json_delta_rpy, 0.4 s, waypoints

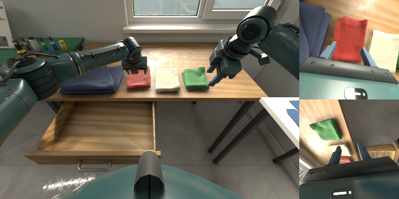R 510 -232 939, 35 6 -94, -93 10 -34, 50. L 687 65 844, 54 0 -84, 0 -100 0, 75. Base. Head 0 46. Camera 110 0 1228, 70 0 -72, 0 -100 0

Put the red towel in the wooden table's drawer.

{"right": {"position": {"x": 0.1, "y": -0.1, "z": -0.1}}, "left": {"position": {"x": 28.8, "y": -2.9, "z": -48.9}, "rotation": {"roll": 0.0, "pitch": 1.0, "yaw": 2.2}}, "base": {"forward": 0.2, "left": 0.1, "turn_left": 0.0}}
